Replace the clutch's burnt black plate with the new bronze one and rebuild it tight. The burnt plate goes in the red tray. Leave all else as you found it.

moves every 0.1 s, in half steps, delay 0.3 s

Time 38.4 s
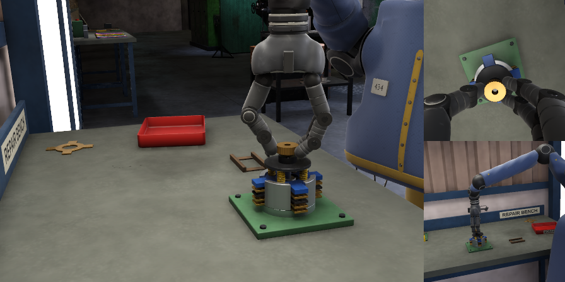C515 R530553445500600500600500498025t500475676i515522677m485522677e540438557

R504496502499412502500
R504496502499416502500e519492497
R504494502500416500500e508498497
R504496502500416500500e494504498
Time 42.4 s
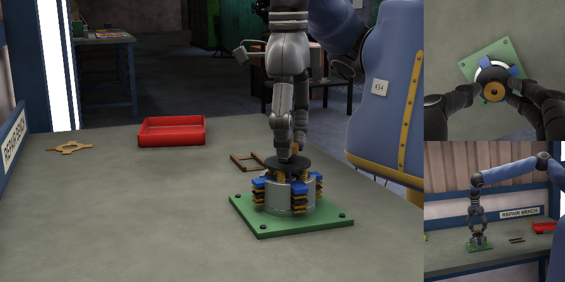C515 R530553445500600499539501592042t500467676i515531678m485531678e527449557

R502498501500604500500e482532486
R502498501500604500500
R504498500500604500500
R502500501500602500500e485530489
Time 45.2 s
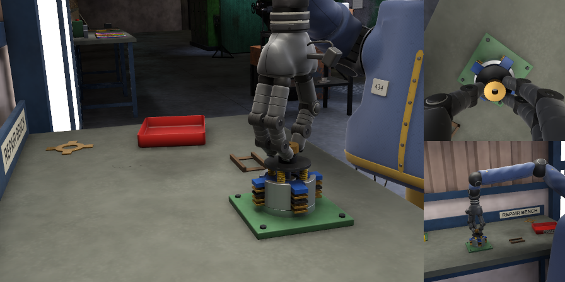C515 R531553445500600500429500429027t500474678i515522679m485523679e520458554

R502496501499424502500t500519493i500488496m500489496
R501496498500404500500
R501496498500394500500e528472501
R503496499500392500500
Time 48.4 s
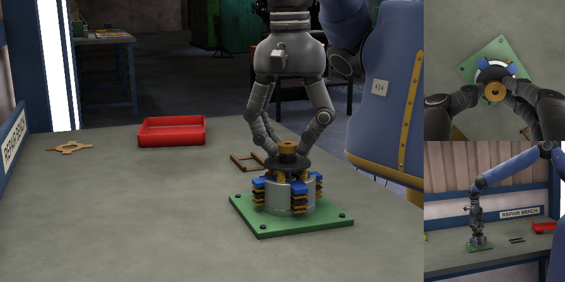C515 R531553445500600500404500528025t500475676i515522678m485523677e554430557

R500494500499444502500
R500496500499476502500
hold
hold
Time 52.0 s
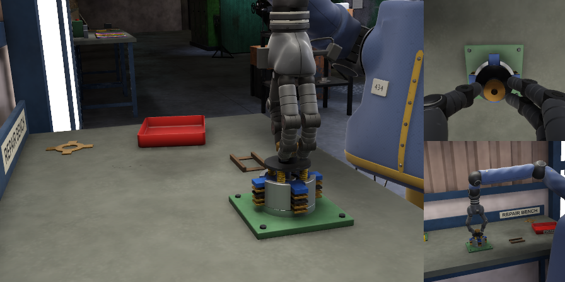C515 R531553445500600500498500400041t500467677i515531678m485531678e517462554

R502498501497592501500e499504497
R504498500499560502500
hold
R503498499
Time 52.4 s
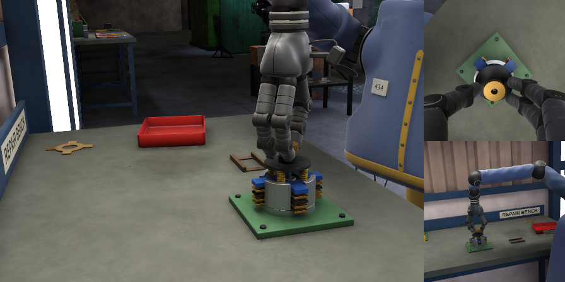C515 R531553445500600500441500419041t500467677i515531678m485531678e517462553

hold
R502498501t500505500i500496500m500497501
Rt500512500i500488500m500489501e504494502
R502498501498498499500t500512500i500488500m500489500e507486503
Rt500501500i500497500m500496500e509484504
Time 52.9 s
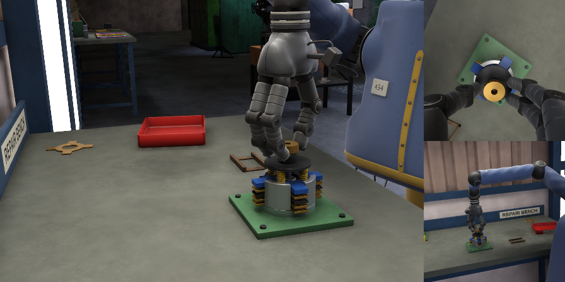C515 R531553445500600500428500431041t500467677i515531678m485531678e517463553

R500498500500496500500t500504497i500500498m500500498
R501498498500496500500t500511495i500495497m500495497e512486498
R503498499500492500500t500518493i500490496m500490496e516480502
R502496501500474500500m500491497e518478503
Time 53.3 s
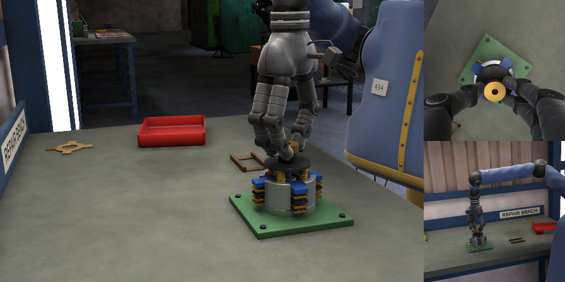C515 R531553445500600500428500430027t500473678i515523679m485523679e518460554

R503496499500452500500t500518493i500490497m500490497
R501496498500424500500t500517494
R501494498500404500500
R501494498499394502500e529468503
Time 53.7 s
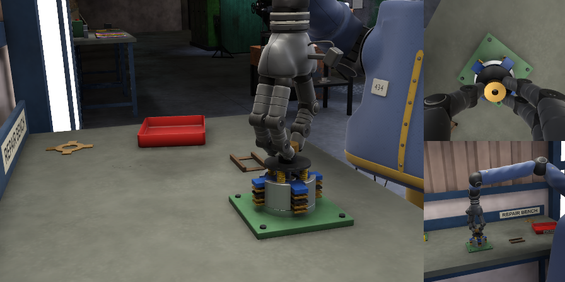C515 R531553445500600500439500421025t500475676i515522677m485522677e522455555

R503494499499392502500
R503494499500390500500e536464502
R503494499502388501500
R503494497500388500500
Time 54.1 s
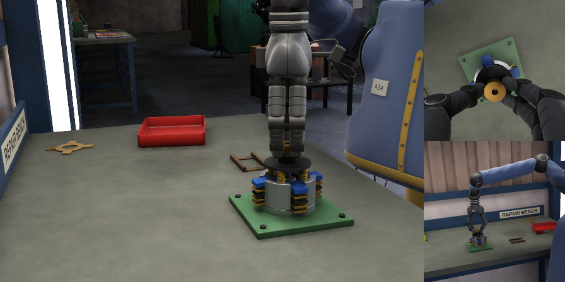C515 R531553445500600500502500400025t500475676i515522677m485522677e527449556

R503496497500388500500e540466501
R503494499500388500500
R504494500499384502500
R505496498499382502500e550470499
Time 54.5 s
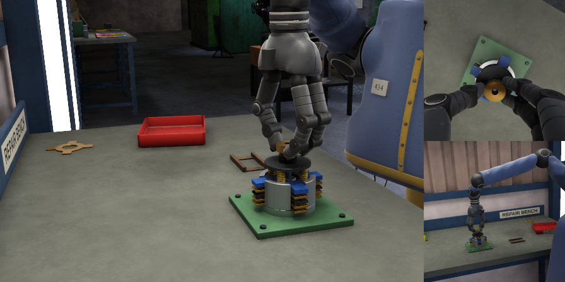C515 R530553445501600500573500432025t500475676i515522677m485522677e535441557

R504494500500382500500
R504494500500390500500
R504496500500402500500e544478494
R504494500499412502500
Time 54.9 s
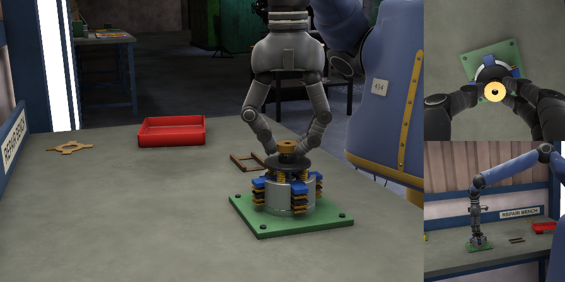C515 R530553445500600500600500499025t500475676i515522677m485522677e543435558

R504494500499416502500e519492495
R504494500500416500500e503500499
R504494502500416500500e494504498
R504494502499416502500e490506498
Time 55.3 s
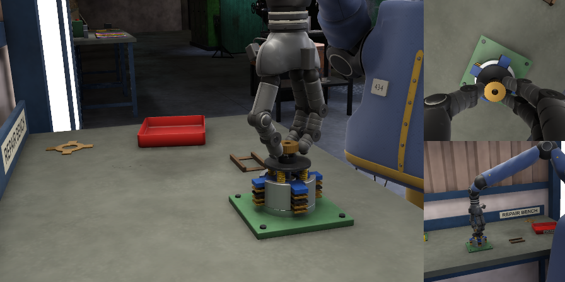C515 R530553445500600500570500571025t500475676i515522677m485522677e554430557

R504494502499416502500e494504500
R504494502500416500500e496504498
R504494502500416500500e500502496
R502496501500416500500e495504496
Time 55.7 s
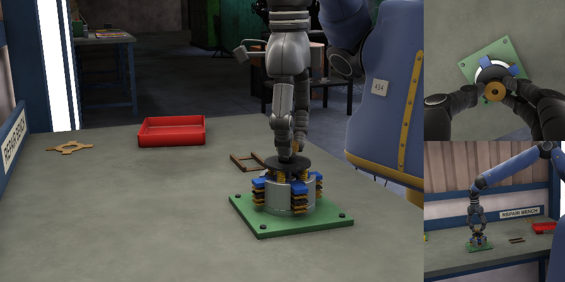C515 R531553444500600500524500597025t500475676i515522677m485522677e554430557

R502494501500416500500e493506497
R502494501500416500500e493506497
R502496501499418502500e499502497
R502494501499418502500e499502497
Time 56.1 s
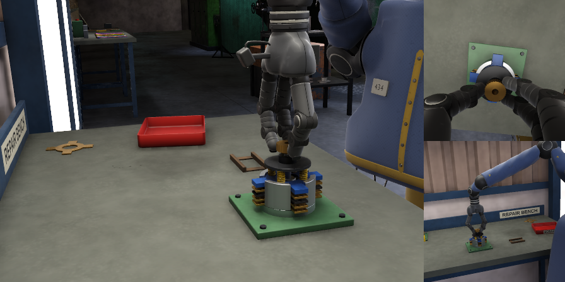C515 R531553444500600500463500593025t500475676i515522677m485522677e554430557

R502494501500416500500e493506497
R500496500500416500500e495506496
R500496500500416500500e497504497
R502494501500416500500e497504497
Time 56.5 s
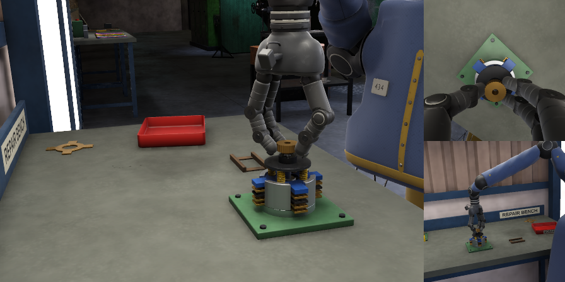C515 R531553445500600500417500556025t500475676i515522677m485522677e554430557

R500494500500418500500e495504496
R500496500499444502500e495506496
R500496500499476502500
hold
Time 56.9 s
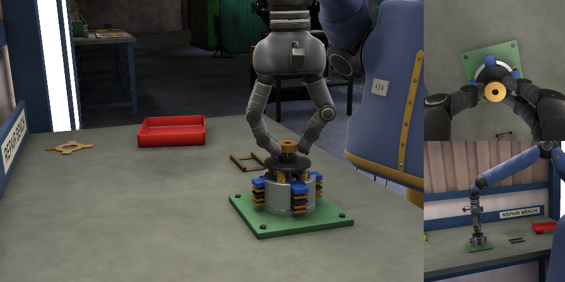C515 R531553445500600500400500498025t500475676i515522677m485522677e554430557

hold
R501492498500504500500t500515495i500491497m500492498
R501490498500512500500t500506498i500496499m500497499
R501490498500530500500t500499500i500501500m500501500
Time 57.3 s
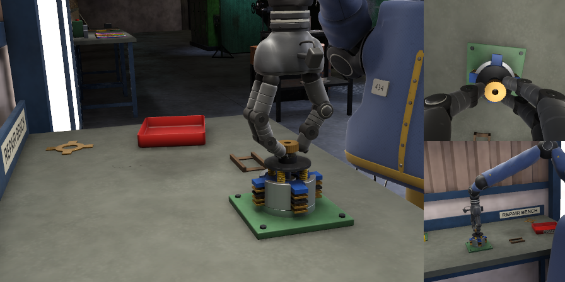C515 R531553445500600500404500473025t500475676i515522677m485522677e553430557

R500490500500552500500t500498500i500502500m500502500
R500492500500580500500t500498500i500504500m500503500
R502498501500604500500t500497500i500505500m500504500
R502500501500614500500t500496499i500506500m500505500
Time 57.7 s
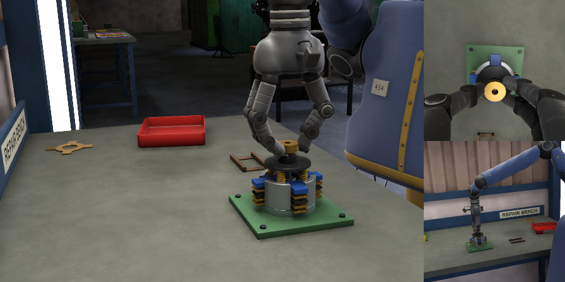C515 R531552445500600500402500482027t500474677i515522677m485523678e552430557

R502500501500616500500m500505500
R504498502500614500500t500498500
R504498502500614500500
R502498501500612500500i500501500
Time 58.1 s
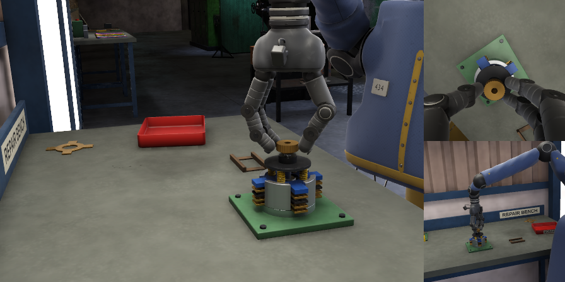C515 R530551445500600500418500557037t500469676i515528677m485528678e541437558

R503500499500610500500
R503500499500610500500
R502498501500610500500
R504498502500608500500
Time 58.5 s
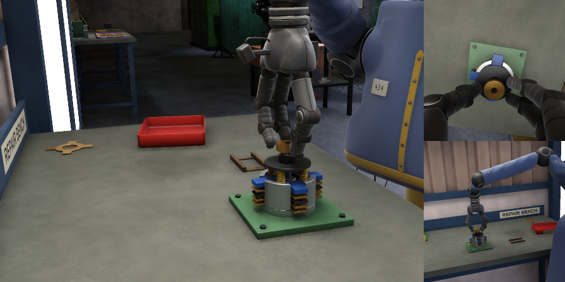C515 R531551445500600500486500599041t500467677i515530678m485531678e531445557

R504498500500606500500
R504498500500604500500e479532487
R503498499500604500500
R502498501500604500500
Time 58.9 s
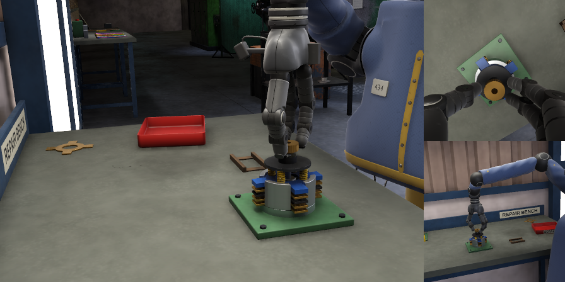C515 R531551445500600499561500579041t500467677i515531678m485531678e523453556

R502500501500604500500
R502500501500604500500
R503498499500602500500e491520490
R503498499500600500500e499508493
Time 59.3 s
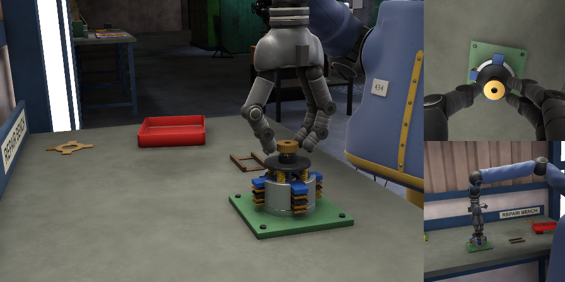C515 R531551445500600499599500516041t500467677i515531678m485531678e519459555

R504496500500600500500e502502494
R504498502500600500500e500504496
R502498501500600500500e499504497
R502498501498600499500e499504497
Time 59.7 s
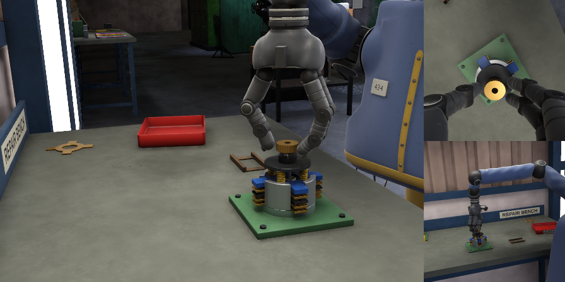C515 R531552445500600500584500445041t500467677i515531678m485531678e517461554

R502498501497600501500e499504497
R502498501499600502500e499506497
R503496499500592500500e500506496
R503498499498560499500
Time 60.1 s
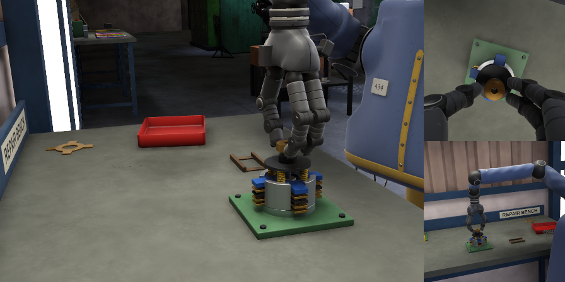C515 R531552445500600500534500406041t500467677i515531678m485531678e517461554

hold
hold
hold
Rt500504500i500497500m500496500e510490497
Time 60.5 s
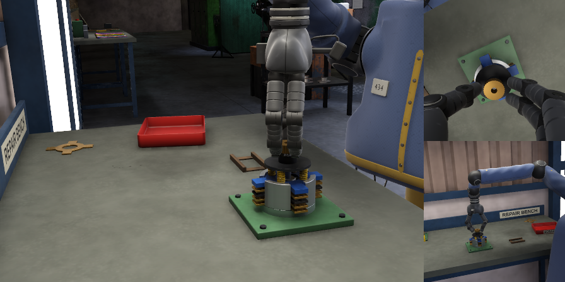C515 R531551444500600500473499404041t500467677i515531678m485531678e517462554

R504498502500498500500t500512500i500489500m500489500
R504496502t500512500m500489500e513484499
R502498501500498500500t500504500i500489500m500490500e515482500
R501498498500496500500t500504498i500501500m500500499e516482498
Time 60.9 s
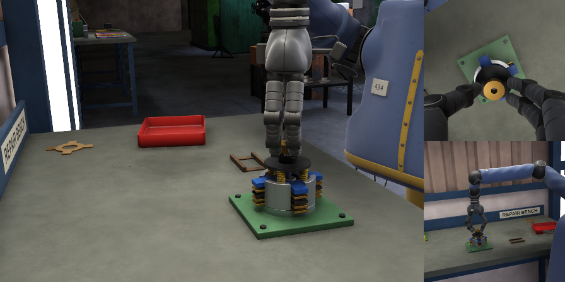C515 R531552444500600500473499404040t500468677i515530678m485530678e517461554

R501498498500492500500t500509496i500498498m500496498e515482500
R502498501500474500500t500516493i500494496m500493496e515482500
R502498501500450500500t500516494
R503496499500424500500t500516494i500491497m500491497
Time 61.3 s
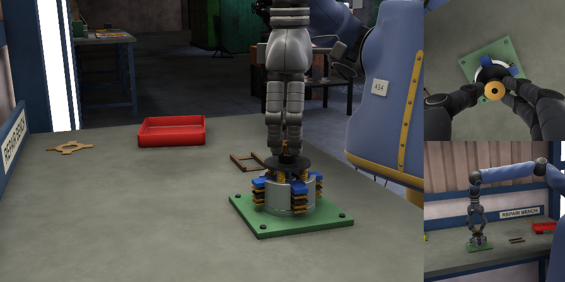C515 R531551445500600500475500403027t500473677i515523678m485522678e521456555

R503496499500406500500t500516495i500491498
R503496497500394500500e530470501
R503494497500390500500
R503496497501390503500
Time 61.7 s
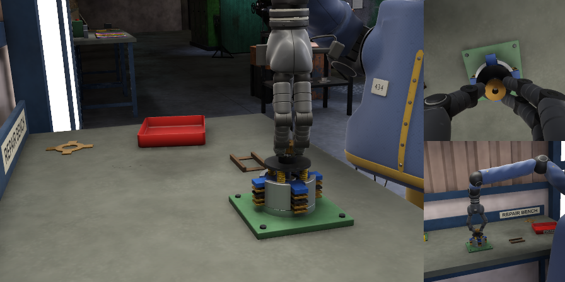C515 R531552445500600500507500400025t500475676i515523677m485522677e523453556

R503496497499390502500e539466501
R505496498500388500500
R504496500500386500500
R505496498500384500500e546466499
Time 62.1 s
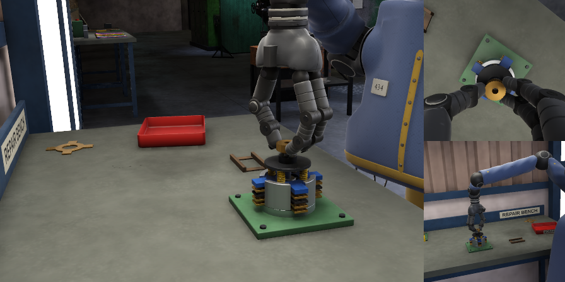C515 R530552445500600500581500441025t500475677i515522677m485522677e532444557

R506496500500384500500
R506494500499384502500
R506496500499384502500
R506494500500384500500e554472496
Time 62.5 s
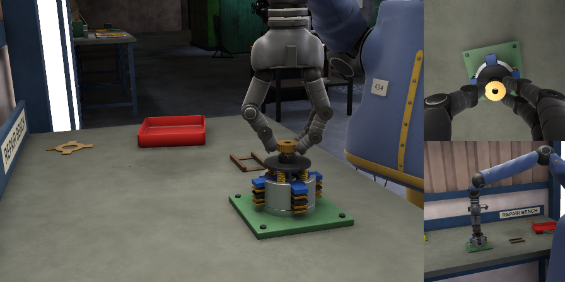C515 R530552445500600500598500520025t500475677i515522677m485522677e542436558

R504494500500384500500
R506494502500392500500e532486496
R504494502499402502500e508498497
R504498502500408500500e492506499
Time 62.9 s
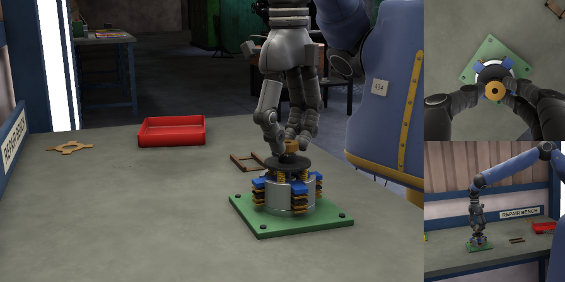C515 R530552444500600500560500580025t500475677i515522677m485522677e550432558

R504498502500412500500e496504498
R502498501500412500500e499502497
R504496502500412500500e497504497
R502496501500412500500e491506496
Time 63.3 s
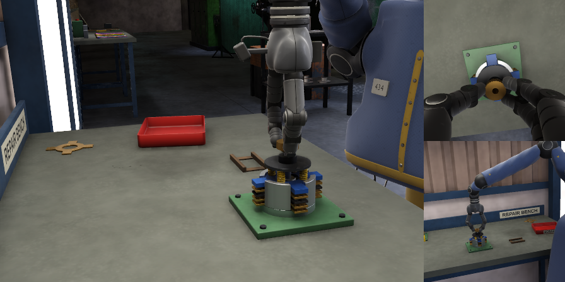C515 R531551444500600500482500598025t500475677i515523678m485522678e554429557

R501498503500412500500e493506497
R501496503501412503500e495504496
R502496501501412503500e495506496
R502496501500412500500e500502496
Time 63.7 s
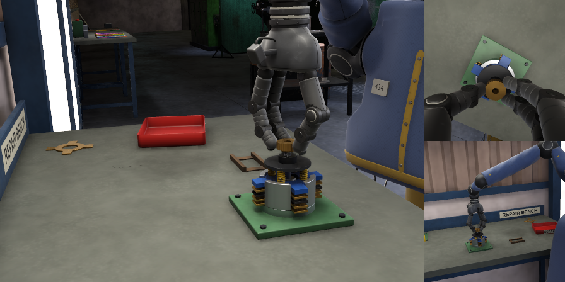C515 R531551444500600500432500574025t500476677i515523678m485523678e554429557

R502498501500412500500e502502496
R500496500500412500500m500490497e500504496
R500496500500434500500i500490497e500504496
R500494500500468500500
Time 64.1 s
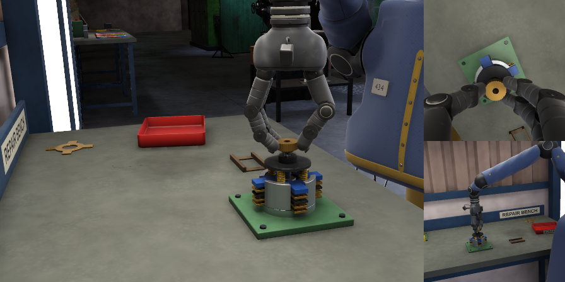C515 R531551445500600500402500519025t500476677i515523678m485523678e554429558

R500492500
R502490501
hold
R502494501
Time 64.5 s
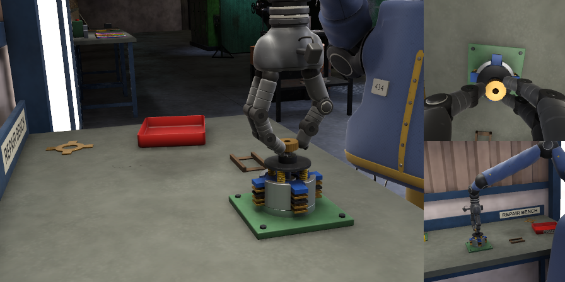C515 R531551445501600500404500472025t500476677i515523678m485523678e555429558

R502496501
hold
hold
R499492502499502502500
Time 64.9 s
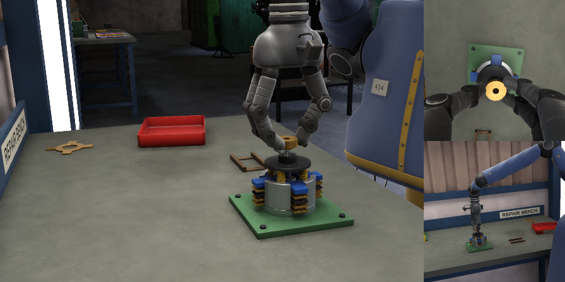C515 R531550445500600500404500473025t500476677i515523678m485523678e555428558

R495482507499506502500
R483476521500516500500
R467478538500528500500
R449484555500540500500
R437490569500550500500
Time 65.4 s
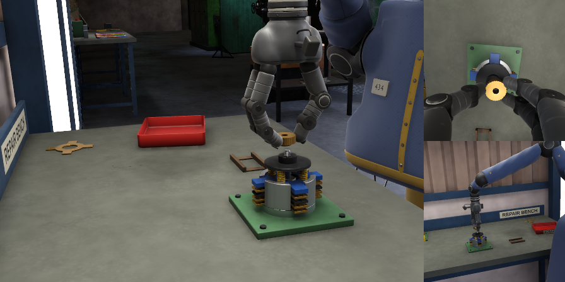C515 R529547446500600500402500478025t500476677i515523678m485523678e555427560

R428494576500556500500
R427500578500558500500
R430514575502556501500
R434534570502554501500
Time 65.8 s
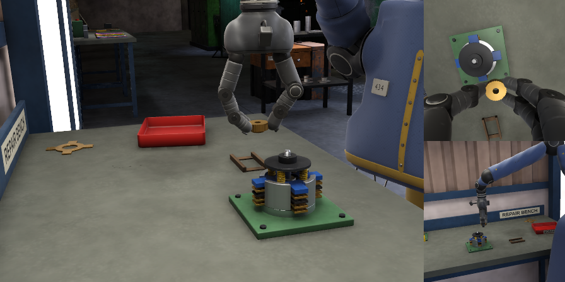C515 R516545460500600499401500512025t500476677i515523678m485523678e545426571

R445558560502546501500
R458578545500536500500e409556525
R473590530502524501500e407568511
R483594519502514501500e428564496
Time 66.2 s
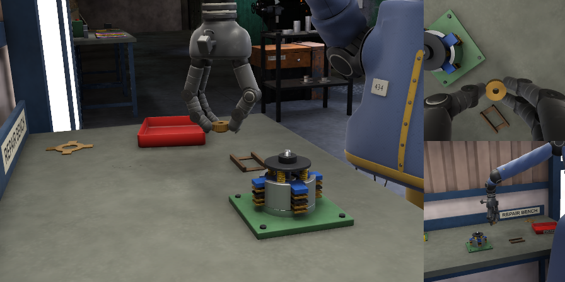C515 R502552474500600500413500549025t500476677i515523678m485523678e531429582

R495582507e456546486
R504564502e472536484
R504540500e481524488
R503526499e487518490
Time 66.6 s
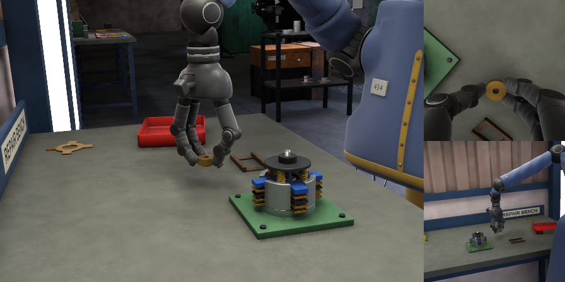C515 R497572479500600500419500559025t500476677i515523678m485523678e516441583

R503512499e492512494
R503504499500502500500e495508496
Rt500513496i500489496m500489497
hold
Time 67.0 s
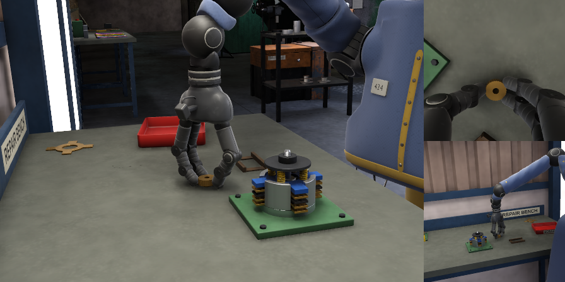C515 R497578479500600500419500559025t500476676i515523678m485523678e514444582

hold
Rt500506498i500495498m500495498
Rt500499500i500500501m500501500
R503500499t500498500i500502500m500502500
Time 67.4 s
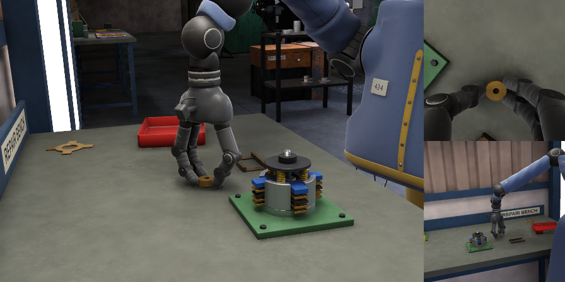C515 R497578479500600500420500560025t500476676i515523678m485523678e514444582

R503498499t500497500i500503500m500503500
R503490499t500496500i500504500m500504500
R503478499t500491500i500509500m500509500
R504458500t500483500i500516500m500516500
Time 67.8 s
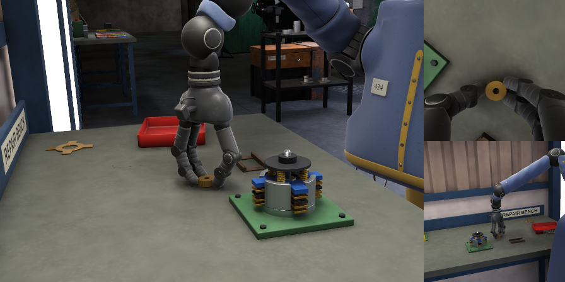C515 R497578479500600500420500560029t500474676i515526678m485525678e514444582

R505436498t500478500i500522500m500522500
R510418491500504500500t500479500i500521500m500521500
R518406483500510500500
R532406470500516500500
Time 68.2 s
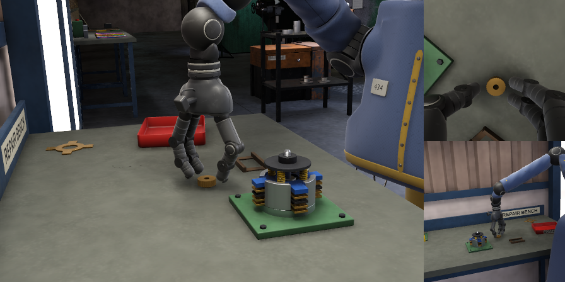C515 R497571479500600500420500560061t500458677i515541678m485541678e517440584

R544416455500524500500
R558436444500532500500
R569458433500540500500
R574478426500542500500
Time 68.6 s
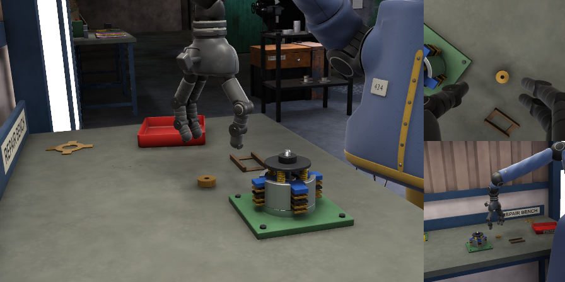C515 R501554475500600499425500567087t500445677i515554678m485554678e522435584

R576492425500542500500
R575502427500542500500
R572506430500542500500
R561514441500536500500
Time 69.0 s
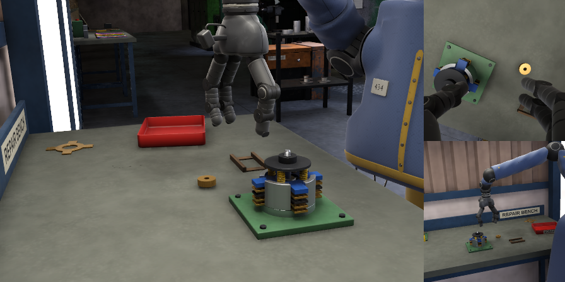C515 R517546459500600500451500587088t500444677i515554678m485554678e530436571

R546520456500526500500
R528532475498514499500
R511546489e483526482
R502548501
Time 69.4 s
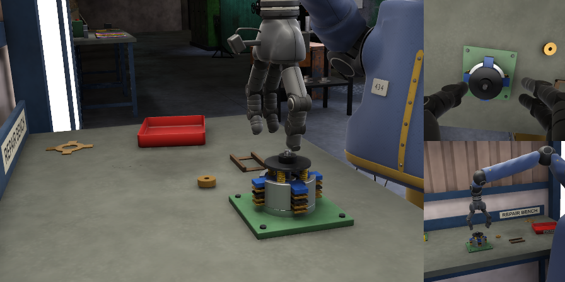C515 R530549446500600501475499597088t500444677i515554678m485554678e533441559

R501538503
R502522501
hold
hold
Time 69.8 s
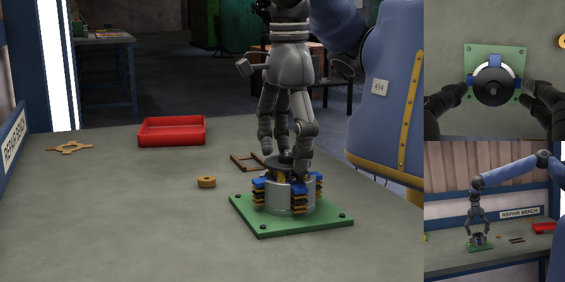C515 R531559445500600500477500597088t500444677i515554678m485554678e530446556

Rt500501500i500499500m500499500
Rt500509500i500491500m500491500
R500496500t500512500i500488500m500488500
Rt500512500i500488500m500488500
